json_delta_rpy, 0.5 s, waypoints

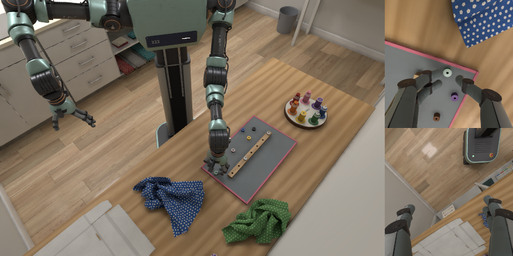R 415 -456 271, 0 0 -100, 0 100 0, 126, tips 0 -75 146, 12 74 147, -12 74 147. L 607 110 56, 0 0 -100, -59 -81 0, 25, tips 0 21 146, 12 -21 146, -12 -20 146. Base. Camera 1115 -48 1056, -60 7 -80, 16 99 -3

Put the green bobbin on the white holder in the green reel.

{"right": {"position": {"x": 0.0, "y": -0.1, "z": -0.1}, "rotation": {"roll": -0.1, "pitch": 0.0, "yaw": 0.0}}, "left": {"position": {"x": 0.2, "y": -0.3, "z": -24.3}, "rotation": {"roll": -0.1, "pitch": -0.4, "yaw": 0.0}, "grip": 0.15, "thumb": {"thumb_x": 0.0, "thumb_y": -5.0, "thumb_z": 0.0}, "index": {"index_x": 0.0, "index_y": 4.0, "index_z": 0.0}, "middle": {"middle_x": 0.0, "middle_y": 4.0, "middle_z": 0.0}}, "base": {"forward": -0.1, "left": 0.1, "turn_left": 0.0}}
